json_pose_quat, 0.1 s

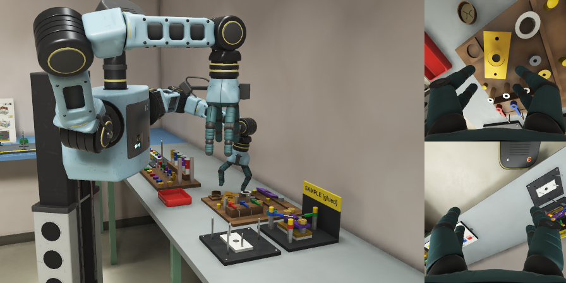R 389 -270 381, 0 0 -100, 0 100 0, 112, tips 19 -66 131, 19 66 131, -19 66 131, -19 -66 131. L 334 413 83, -19 -1 -98, 98 2 -19, 65, tips 19 41 131, 19 -41 131, -19 -41 131, -19 41 131. Base. Camera 509 -1156 566, -16 97 -20, 99 16 1
{"right": {"position": [0.389, -0.270, 0.381], "rotation": [0.001, 0.000, -1.000, -0.001], "gripper": 0.112, "thumb": [0.019, -0.066, 0.131], "index": [0.019, 0.066, 0.131], "middle": [-0.019, 0.066, 0.131], "ring": [-0.019, -0.066, 0.131]}, "left": {"position": [0.334, 0.413, 0.083], "rotation": [0.065, -0.697, -0.711, 0.071], "gripper": 0.065, "thumb": [0.019, 0.041, 0.131], "index": [0.019, -0.041, 0.131], "middle": [-0.019, -0.041, 0.131], "ring": [-0.019, 0.041, 0.131]}, "base": [0.000, 0.000, 0.000]}

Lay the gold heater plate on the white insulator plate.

{"left": {"position": [0.331, 0.435, 0.058], "rotation": [0.076, -0.708, -0.698, 0.070], "gripper": 0.066, "index": [0.019, -0.042, 0.131], "middle": [-0.019, -0.042, 0.131]}}
